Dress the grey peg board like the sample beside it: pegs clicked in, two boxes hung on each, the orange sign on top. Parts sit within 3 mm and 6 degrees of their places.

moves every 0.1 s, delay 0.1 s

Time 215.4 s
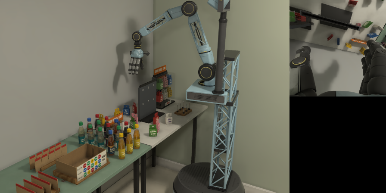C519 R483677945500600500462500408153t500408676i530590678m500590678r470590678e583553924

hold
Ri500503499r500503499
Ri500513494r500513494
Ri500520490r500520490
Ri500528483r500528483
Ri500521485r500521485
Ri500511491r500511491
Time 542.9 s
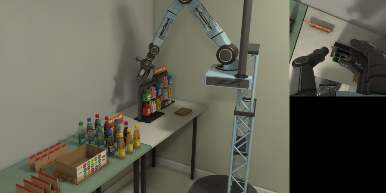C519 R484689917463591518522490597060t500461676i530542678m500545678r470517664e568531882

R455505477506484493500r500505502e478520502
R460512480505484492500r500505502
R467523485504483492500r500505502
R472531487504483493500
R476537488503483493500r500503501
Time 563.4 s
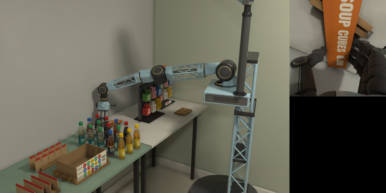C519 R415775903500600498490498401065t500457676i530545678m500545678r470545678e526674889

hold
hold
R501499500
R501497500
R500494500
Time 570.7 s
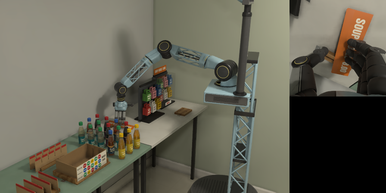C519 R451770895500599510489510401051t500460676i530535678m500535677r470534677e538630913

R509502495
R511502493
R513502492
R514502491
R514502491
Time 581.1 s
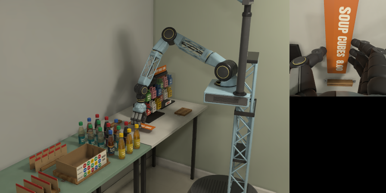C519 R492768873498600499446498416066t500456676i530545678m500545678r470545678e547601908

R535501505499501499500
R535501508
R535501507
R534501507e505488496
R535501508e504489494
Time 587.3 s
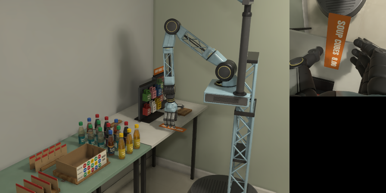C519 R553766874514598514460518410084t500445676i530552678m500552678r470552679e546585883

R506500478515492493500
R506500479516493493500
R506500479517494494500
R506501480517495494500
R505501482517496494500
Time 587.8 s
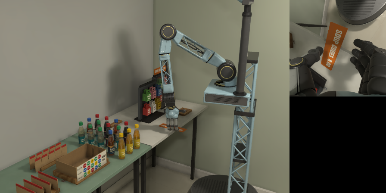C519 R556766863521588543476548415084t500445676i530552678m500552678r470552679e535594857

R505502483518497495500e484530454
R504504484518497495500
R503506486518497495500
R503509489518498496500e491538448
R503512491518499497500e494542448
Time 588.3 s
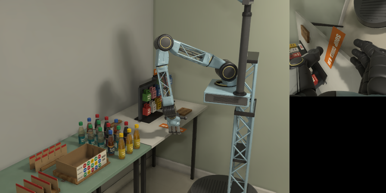C519 R558767855526567570486574434084t500445676i530552678m500552678r470552679e528612832

R502513491518499497500
R502513492518499496500
R502514493518500496500
R502514493519500497500
R501514494518500497500
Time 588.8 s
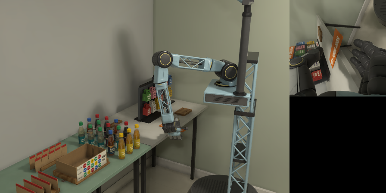C519 R560774852530538588492592462084t500445676i530552678m500552678r470552679e527637811

R502513494517500497500
R503511499515500497500
R504509503512500498500
R505507510507500499500
R505504514503499499500e498511505
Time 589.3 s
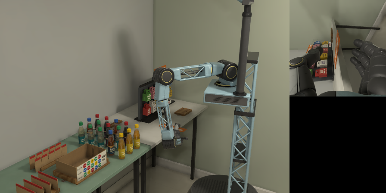C519 R561779851531512594497599489084t500445676i530552678m500552678r470553679e529658802

R505502513e497503507
R503501510
hold
hold
hold
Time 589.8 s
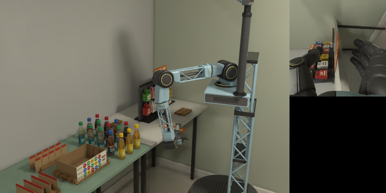C519 R563780856531510595497599490084t500445676i530552678m500552678r470553679e528659804

Rt500516500i500490500m500490500r500490500
hold
Rt500515500i500491500m500491500r500490500
Rt500513499i500492500m500492500r500491500
Ri500492500m500492500r500492500
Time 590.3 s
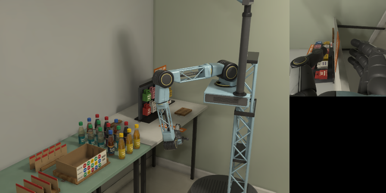C519 R563780856531510595497599490062t500459677i530543679m500543678r470543679e528659804

Ri500492500m500492500r500492500
Ri500492500m500492500r500492499
Rt500501500
hold
hold
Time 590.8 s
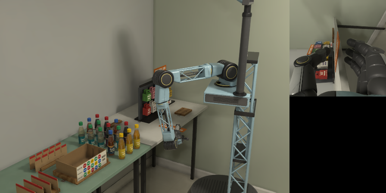C519 R563780856531510595497599490042t500467676i530532679m500532678r470531678e528659804

R501500503
R502501507
R504501512500501501500
R504501516
R504501517
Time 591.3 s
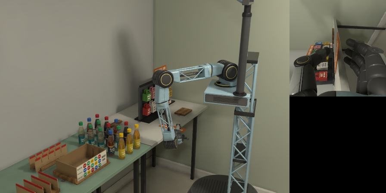C519 R564780859531510594497599490041t500467676i530531679m500531678r470531678e528659805

R505502516
R504501513
R503501510
R502501506
R501500503
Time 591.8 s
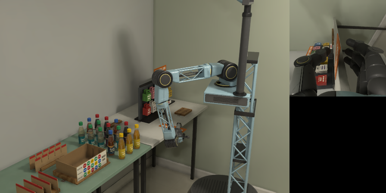C519 R566781866531510594496599490041t500467676i530531679m500531678r470531678e526660808

hold
R500500501
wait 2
Rt500509500i500494500m500494500r500495501
Rt500513498i500490497m500490498r500490497
Rt500513497i500490497m500490497r500490497
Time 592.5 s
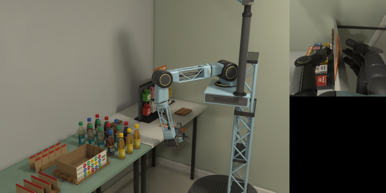C519 R566781867531511594496599490030t500473676i530526678m500526678r470527678e526660808

Rt500513497i500490497m500490497r500490497
Rt500512497i500490497m500490497r500491497
Rt500511497i500491497m500491496r500491497
Rt500511497i500491496m500491496r500491497
Rt500511497i500491496m500491496r500492497
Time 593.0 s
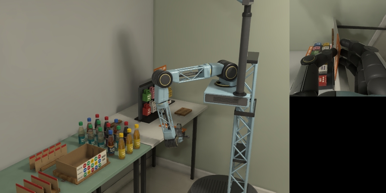C519 R566781867531511594496599490000t500489672i530513673m500512673r470512673e526660808

Rt500510498i500491496m500492497r500492497
Rt500509498i500491496m500492496r500492497
Rt500509498
Rt500510497
Rr500492496
R501498500
R501496500
R500492500
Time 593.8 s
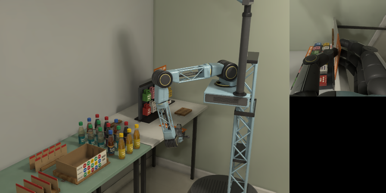C519 R566780867531510594496599490000t500490673i530512673m500511673r470511673e526659808

R500488500
R500483500500501501500
R499479501500501502500e498480507
R498476502499503504500e498471509
R497474503499506507500e498466513
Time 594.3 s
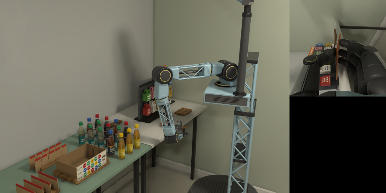C519 R566772867532512594494599490000t500490674i530511673m500511672r470511673e526648810

R495474503499508510500
R494475504498508511500
R495481504498507509500
R497487502499505506500
hold
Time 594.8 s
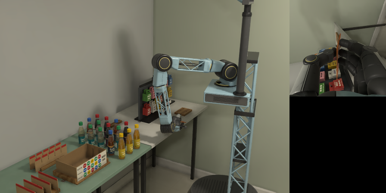C519 R564760868541521589477596488000t500490674i530511673m500511672r470511673e526630817

R499498500
hold
hold
R497495502
R494488504500500501500
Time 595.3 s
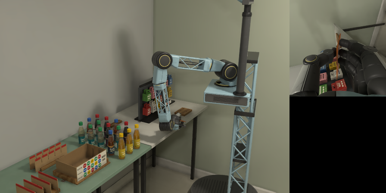C519 R563759869542521588475596488000t500490674i530511673m500511672r470511673e526630817

R490479508499502503500
R487472511498504505500
R485469513497506508500
R486468513495508511500e512449530
R487468513495510513500e515447534
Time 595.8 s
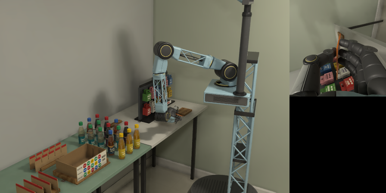C519 R556745874546531583463592486000t500490674i530511673m500511672r470511673e530609827

R488468513495511514500
R488468513495511514500
R488467513495510514500
R488467514495510514500
R488467514495510515500
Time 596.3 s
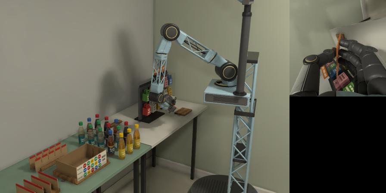C519 R550728881550551570438577487000t500490674i530511673m500511672r470511673e544581843

R488467513495510515500
R488467513495510514500
R486467515495511514500
R484469516495511514500
R480472518495511514500
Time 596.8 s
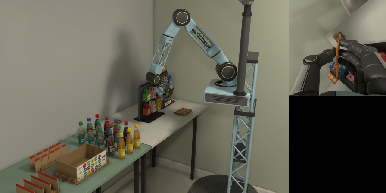C519 R543711888545570555418557495000t500490674i530511673m500511672r470511673e564559854

R476475521495511514500
R472478523495511513500
R471479525496512513500
R469479525496512513500
R468478526496513513500
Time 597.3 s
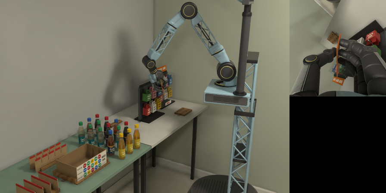C519 R528699900536584539407535510000t500490674i530511673m500511672r470511673e576551863

R467477527496513512500
R466478527497514511500
R465478527497514510500e504501518
R465477528498515510500
R466477528499515509500
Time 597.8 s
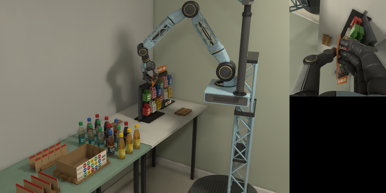C519 R510687915527593526408518534000t500490674i530511673m500511672r470511673e578551872

R466478527499515508500
R467481525500514506500
R471485523501513505500
R480495516501509504500
R489506509501505503500
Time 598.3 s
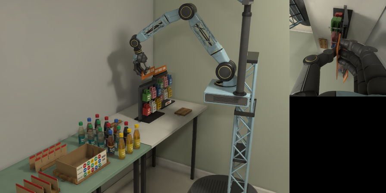C519 R494679927523595519417509555000t500490674i530511673m500511672r470511673e573556878

R495514504
R498518501500501500500
R500515500500500500500
R501510500
hold
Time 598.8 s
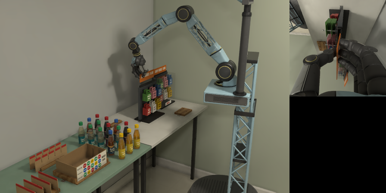C519 R493686928522596519418507557000t500490674i530511673m500511672r470511673e570559879

hold
R499500500
hold
R500500500
R501502500499500500500
R501504501499500499500
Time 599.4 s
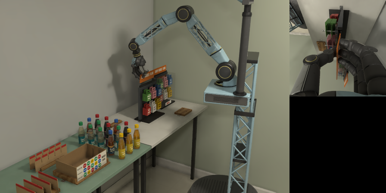C519 R493686928522596519418507557000t500490674i530511673m500511672r470511673e569559879

R500505501499501499500
R500505500499501499500
R501505500499500499500
R501504501499500499500
R501505500
